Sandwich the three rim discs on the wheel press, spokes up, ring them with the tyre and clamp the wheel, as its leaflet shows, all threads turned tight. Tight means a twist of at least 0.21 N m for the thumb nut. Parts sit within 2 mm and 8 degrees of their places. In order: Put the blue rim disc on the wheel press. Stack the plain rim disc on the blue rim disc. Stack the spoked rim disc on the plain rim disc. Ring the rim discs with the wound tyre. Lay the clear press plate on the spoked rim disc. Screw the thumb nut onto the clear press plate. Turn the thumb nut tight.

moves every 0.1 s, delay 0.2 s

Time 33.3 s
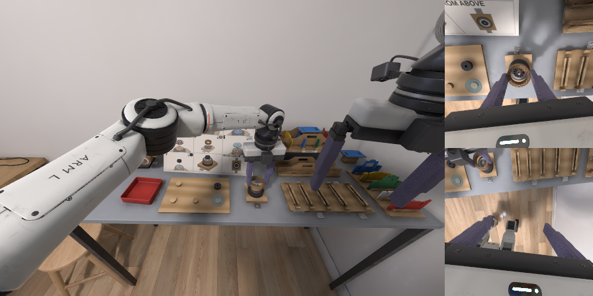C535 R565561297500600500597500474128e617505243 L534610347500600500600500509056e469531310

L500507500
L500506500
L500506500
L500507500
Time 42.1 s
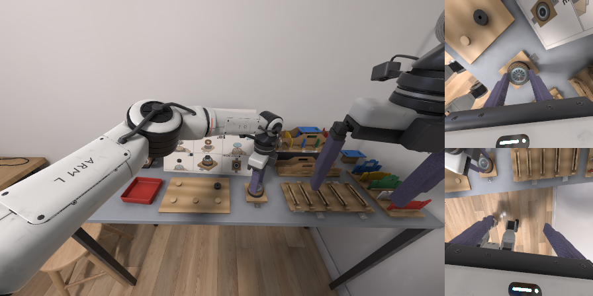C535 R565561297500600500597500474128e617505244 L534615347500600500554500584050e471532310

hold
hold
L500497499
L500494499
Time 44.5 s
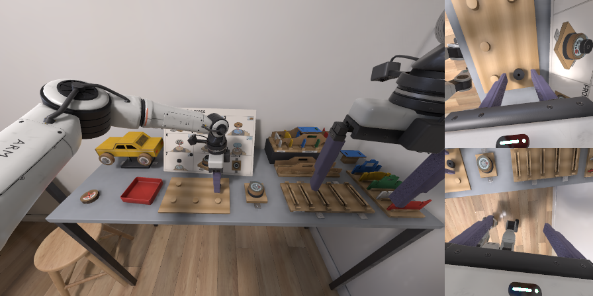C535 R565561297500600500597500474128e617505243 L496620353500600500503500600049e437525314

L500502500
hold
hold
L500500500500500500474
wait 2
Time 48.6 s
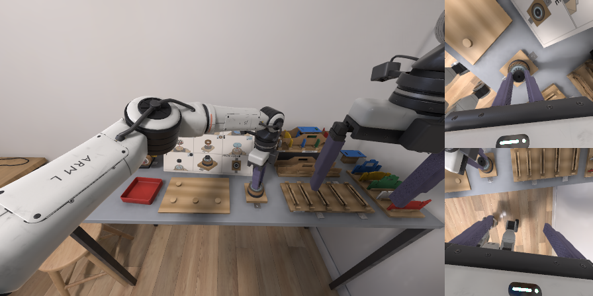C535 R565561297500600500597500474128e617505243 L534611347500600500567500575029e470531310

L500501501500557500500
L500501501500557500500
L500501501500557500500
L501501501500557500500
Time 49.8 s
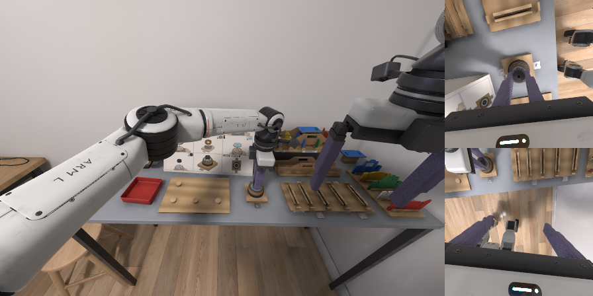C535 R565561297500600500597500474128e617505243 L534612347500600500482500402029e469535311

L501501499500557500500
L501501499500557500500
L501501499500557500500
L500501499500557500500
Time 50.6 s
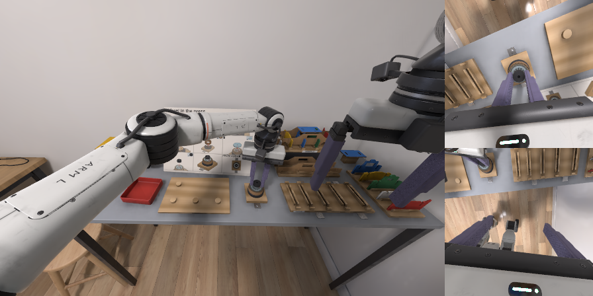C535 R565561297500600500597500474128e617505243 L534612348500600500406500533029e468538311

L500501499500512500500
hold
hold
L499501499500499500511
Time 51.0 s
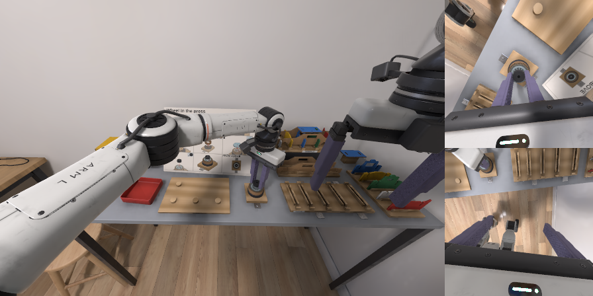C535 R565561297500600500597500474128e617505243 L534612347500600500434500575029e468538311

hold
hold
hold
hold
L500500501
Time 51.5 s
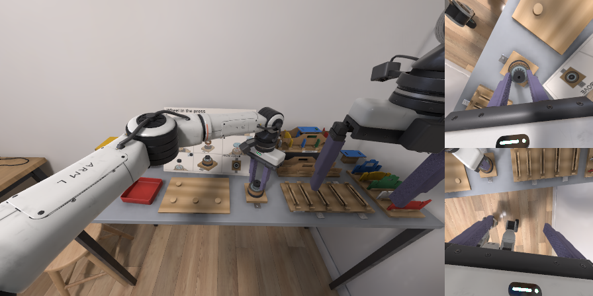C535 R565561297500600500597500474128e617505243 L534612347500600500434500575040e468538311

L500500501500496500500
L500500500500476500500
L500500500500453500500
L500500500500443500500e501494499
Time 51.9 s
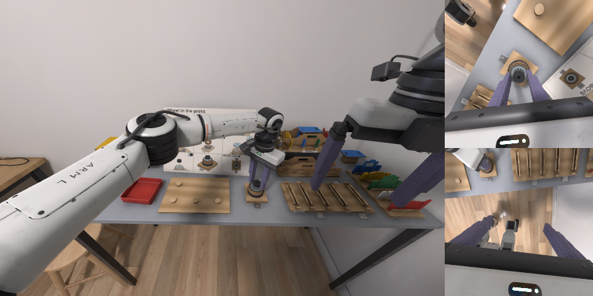C535 R565561297500600500597500474128e617505243 L534612347500600500429500570040e468538311

L500500500500442500500
L501499500500442500500
L501499500500442500500
L500500500500442500500
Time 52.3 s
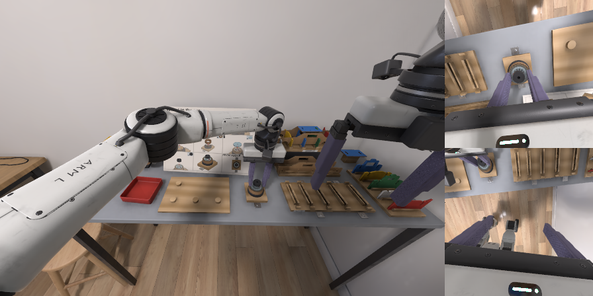C535 R565560297500600500597500474128e616505243 L534611347500600500400500493040e468536311

L500500500500442499500
L500500500500441499500
L500499500500441500500
L500500500500442500500
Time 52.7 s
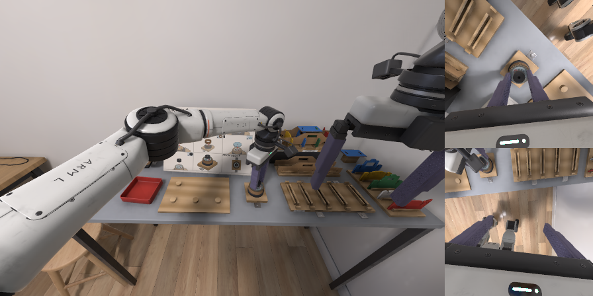C535 R565560297500600500597500474128e616505243 L534611347500600500442500418040e469535311

L500500500500442500500
L500500500500442500500
L501500500500442500500
L500500500500441500500
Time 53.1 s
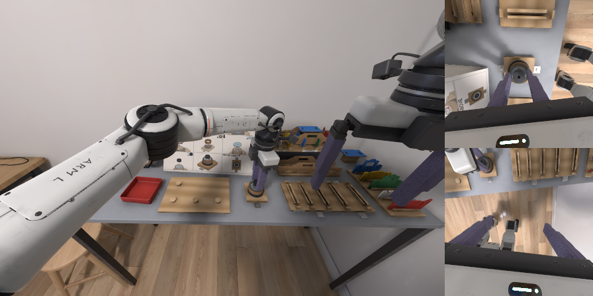C535 R565560297500600500597500474128e617505243 L534611347500600500527500404040e469534311

L500500500500441500500
L500499500500442500500
L500499500501442500500e500492499
L500500500501442500500
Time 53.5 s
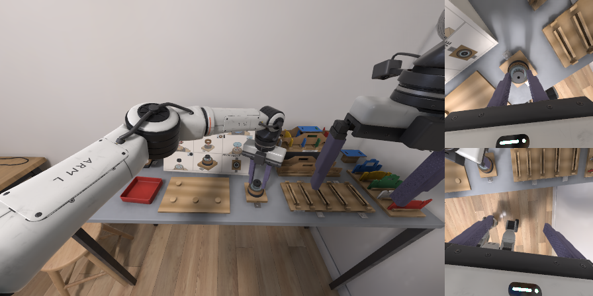C535 R565560297500600500597500474128e617505243 L534611347500600500592500460040e470533310

L500500500500442500500
L500500500500442500500
L500500500500441500500
L500500500500441500500
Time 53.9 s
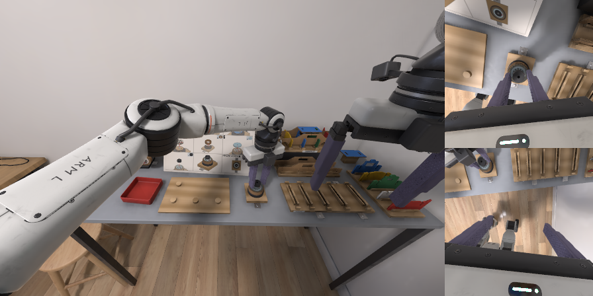C535 R565561297500600500597500474128e617505243 L534611347500600500589500545040e470532310

L500500500500442500500
L500500500500442500500
L500500500500446500500
L500499500500466500500
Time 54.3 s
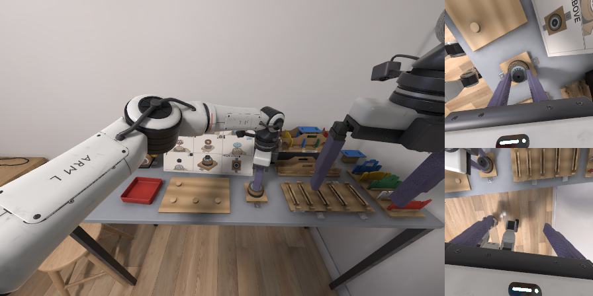C535 R565561297500600500597500474128e617505243 L534611347500600500521500598040e471530310

L500500500500488500500
hold
hold
L500500500500501500479
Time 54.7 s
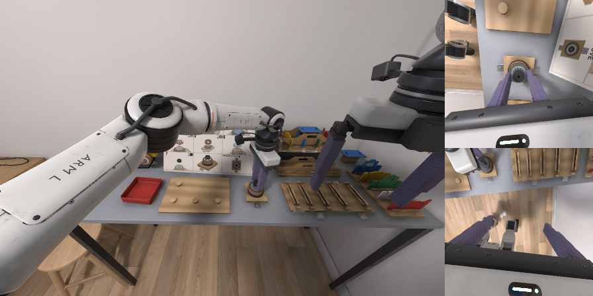C535 R565561297500600500597500474128e617505243 L534611347500600500480500598040e471529309

hold
hold
hold
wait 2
L499500500500504500500
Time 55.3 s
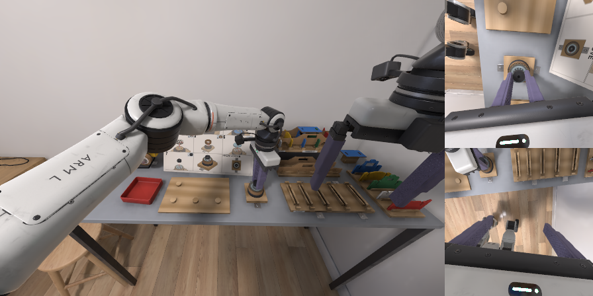C535 R565561297500600500597500474128e617505243 L534611347500600500480500598029e471529309

L499500500500524500500
L500500500500546500500
L500500500500556500500
L500500500500558500500
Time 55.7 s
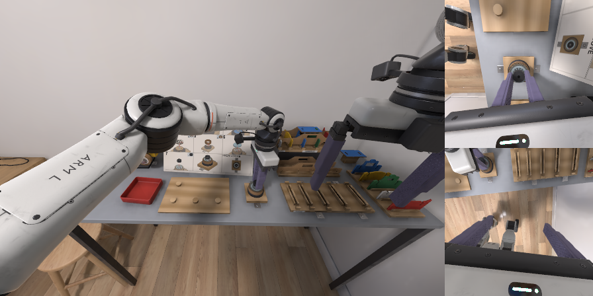C535 R565561297500600500597500474128e617505243 L534611347500600500496500600029e471529309

L500500501500559500500
L500500501500559500500e500501500
L500500501500558500500
L500500501500558500500
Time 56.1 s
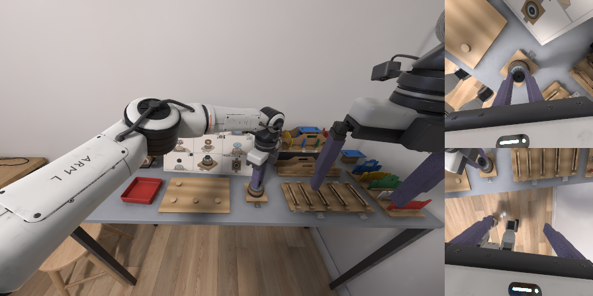C535 R565561297500600500597500474128e617505244 L534612347500600500574500568029e470531310

L500500501500559500500
L500500501500559500500
L501500501500558500500
L501500501500558500500
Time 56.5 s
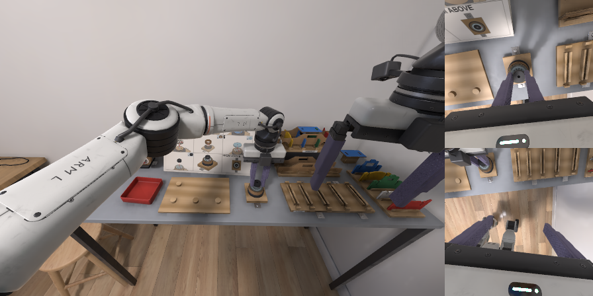C535 R565561297500600500597500474128e617505243 L534611347500600500599500486029e469532310

L501500501500559500500
L501500501500559500500
L501500501500558500500
L501500501500558500500
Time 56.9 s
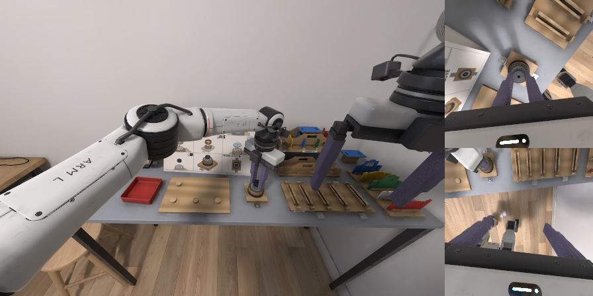C535 R565561297500600500597500474128e617505243 L534612347500600500551500414029e469534311

L502500500500559500500
L502500500500559500500
L501500500500559499500
L501500500500558499500
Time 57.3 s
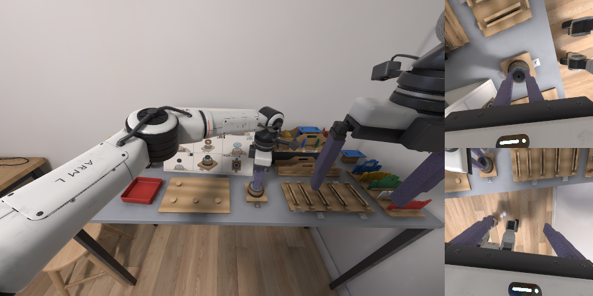C535 R565561297500600500597500474128e617505243 L534612347500600500466500406029e469536311

L501500499500558500500
L501500499500559500500
L501500499500559500500
L501500499500559500500e498498499
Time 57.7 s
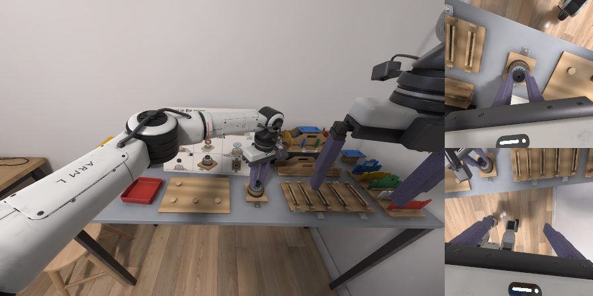C535 R565561297500600500597500474128e617505243 L534612347500600500406500466029e469537311

L500500499500559500500
L500500499500554500500
L500500499500534500500
hold
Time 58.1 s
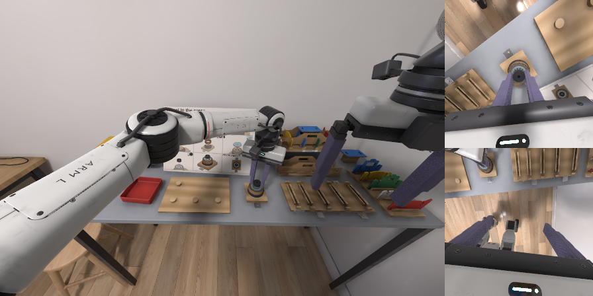C535 R565560297500600500597500474128e616505243 L534611347500600500415500552029e469537311

hold
hold
L500500499500500500511
hold
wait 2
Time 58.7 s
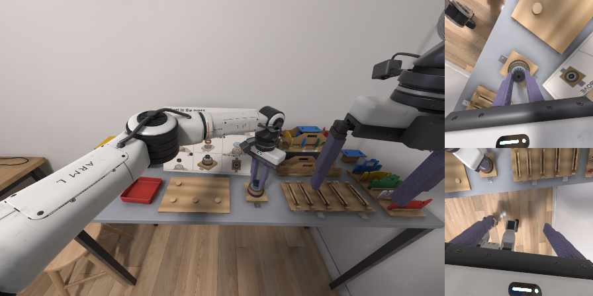C535 R565560297500600500597500474128e616505243 L534611347500600500434500576029e469537311

hold
hold
L500500501500486500500
L500500501500463500500
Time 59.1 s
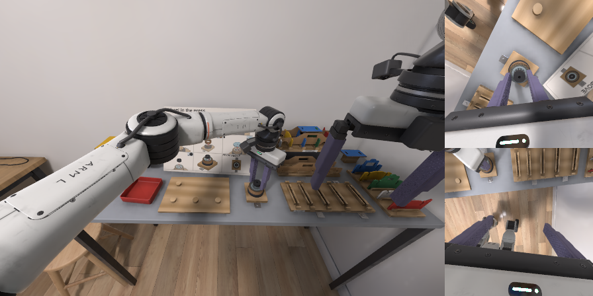C535 R565560297500600500597500474128e617505243 L534611347500600500435500576040e469537311

L500500500500447500500
L500500500500442500500
L500500500500442500500
L500500500500442499500
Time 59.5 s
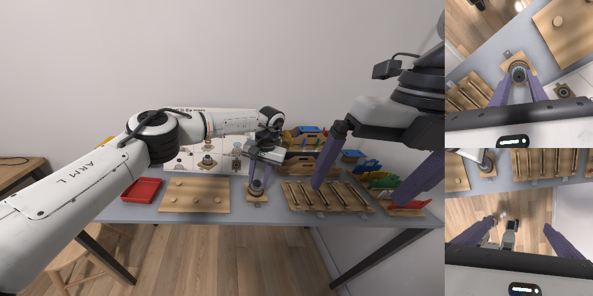C535 R565560297500600500597500474128e616505243 L534611347500600500407500537040e469537311

L500500500500442499500
L500500500500442500500
L500500500500441500500
L500500500500441500500
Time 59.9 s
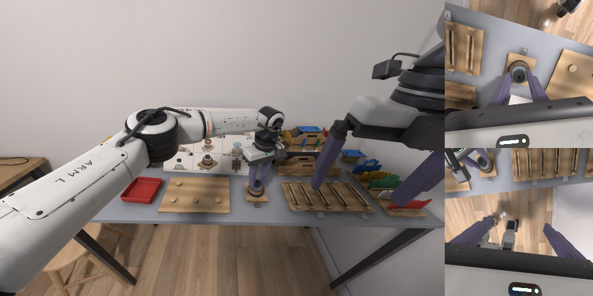C535 R565560297500600500597500474128e617505243 L534611347500600500412500452040e469536311

L500499500500442500500e500494499
L500499500500442500500
L500500500500442500500
L500501500500442500500
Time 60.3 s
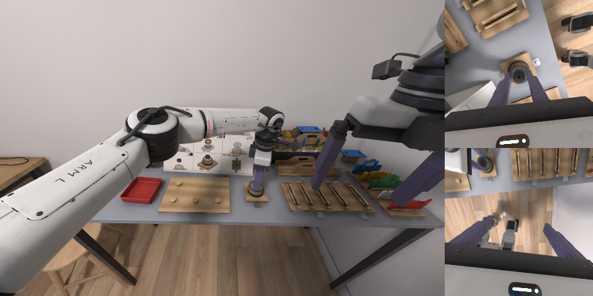C535 R565561297500600500597500474128e617505243 L534612347500600500482500402040e469535311

L500500500500441500500
L500500500500441500500
L500500500500442500500
L500500500500442500500
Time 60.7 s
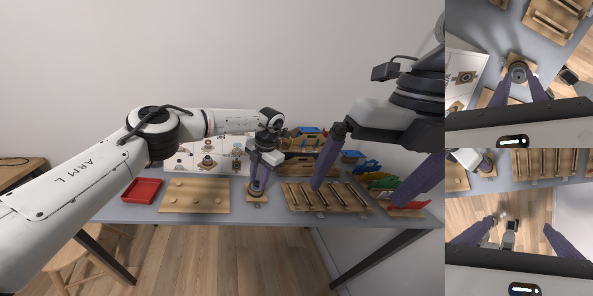C535 R565561297500600500597500474128e617505243 L534612347500600500565500424040e470534311

L500500500501442500500
L500500500500442500500e502494499
L500499500500441500500
L500500500500441500500
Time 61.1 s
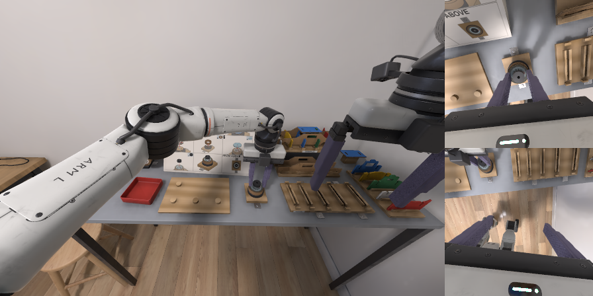C535 R565561297500600500597500474128e617505243 L534612347500600500600500502040e470533310

L500500500500442500500
L500500500500442500500
L500500500500442500500
L500500499500442500500
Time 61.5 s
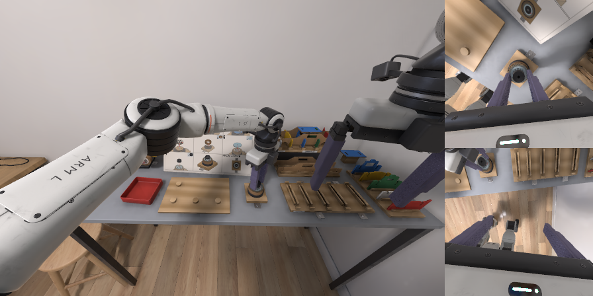C535 R565561297500600500597500474128e617505243 L534612347500600500561500579040e470531310

L500500500500455500500
L500500500499478500500
hold
L500500500500500500500
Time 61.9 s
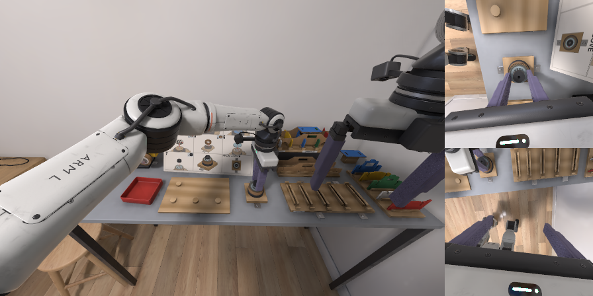C535 R565561297500600500597500474128e617505243 L534612347500600500486500599040e471529309

hold
hold
L500500500500500500479
hold
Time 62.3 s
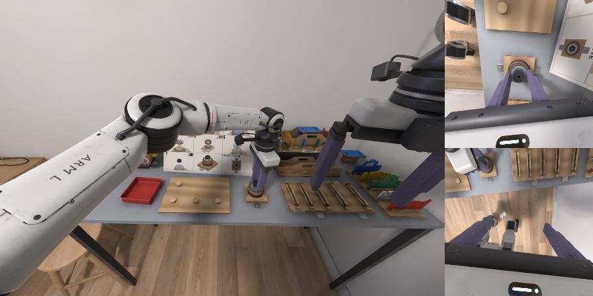C535 R565561297500600500597500474128e617505243 L534612347500600500481500598040e471529309

hold
hold
hold
hold
L500500500500513500500
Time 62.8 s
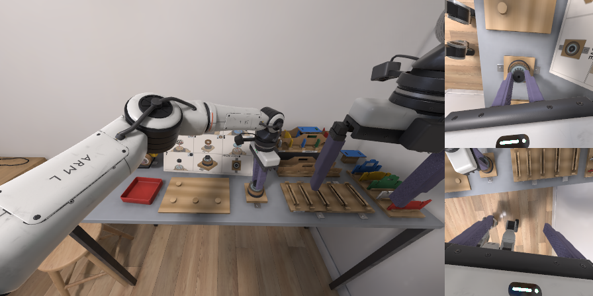C535 R565561297500600500597500474128e617505243 L534612347500600500481500598029e471529309

L500500500500537500500
L500500500500553500500
L500500500500558500500
L500500500500558500500
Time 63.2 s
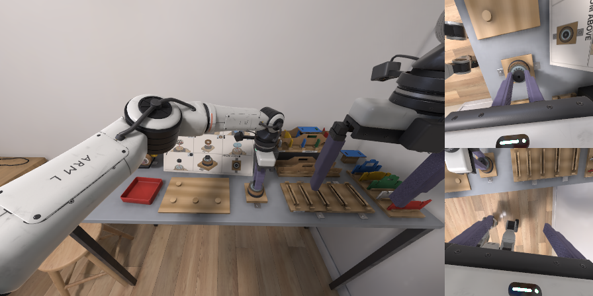C535 R565561297500600500597500474128e617505243 L534612347500600500517500599029e471530310

L500500500500558500500
L500500501500558500500
L500500501500559500500
L500500501500558500500
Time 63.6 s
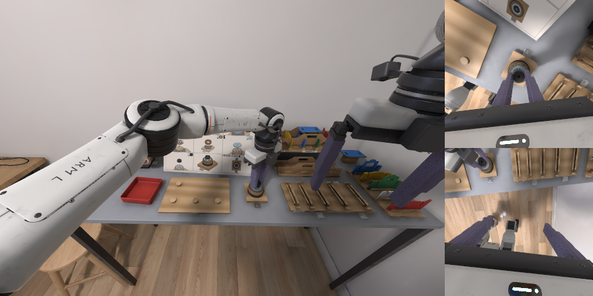C535 R565561297500600500597500474128e617505243 L534612347500600500587500550029e470532310

L500500501500558500500e501500500
L500500501500558500500
L501500501500559500500
L501500501500559500500
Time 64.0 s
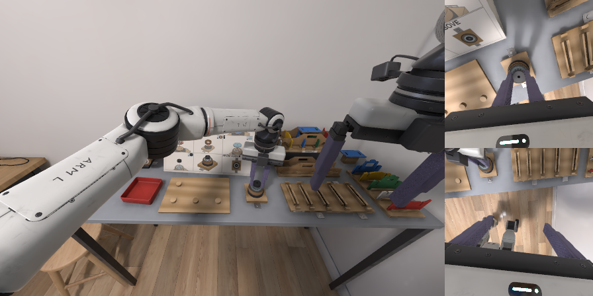C535 R565561297500600500597500474128e617505243 L534612347500600500593500464029e470533311

L501500501500558500500
L501500501500558500500
L501500500500558500500
L501500500500558500500
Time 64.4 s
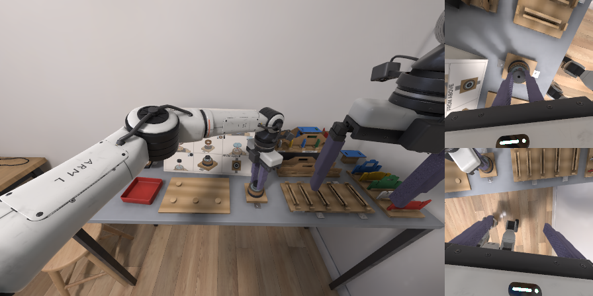C535 R565561297500600500597500474128e617505243 L534612347500600500531500405029e469535311

L501500500500559500500
L501500500500559500500
L501500500500558500500
L501500500500558500500
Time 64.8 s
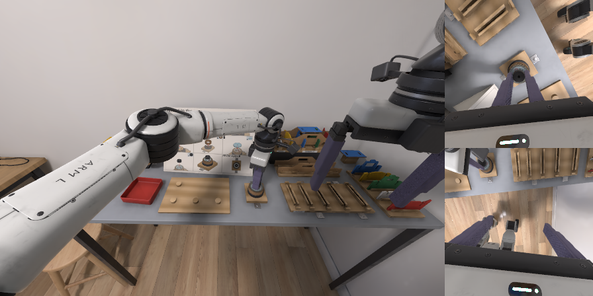C535 R565561297500600500597500474128e617505243 L534612347500600500446500416029e469536311

L501500500500559500500
L501500499500559500500
L501500499500558500500
L500500499500558500500
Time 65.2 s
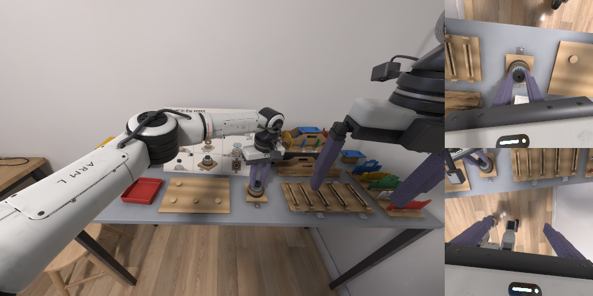C535 R565561297500600500597500474128e617505243 L534612347500600500401500488029e469537311

L500500499500559500500
L500500499500545500500
L500500500500522500500
hold
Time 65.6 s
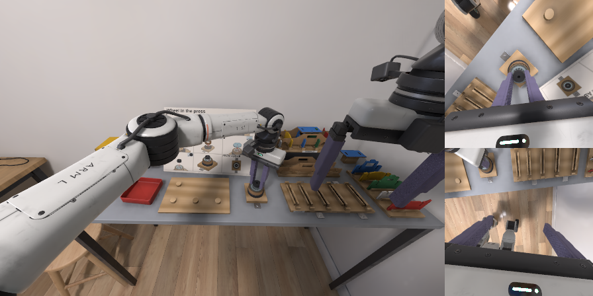C535 R565561297500600500597500474128e617505243 L534612347500600500426500568029e468538311

hold
hold
L500500500500499500511
hold
L500500500500500500500
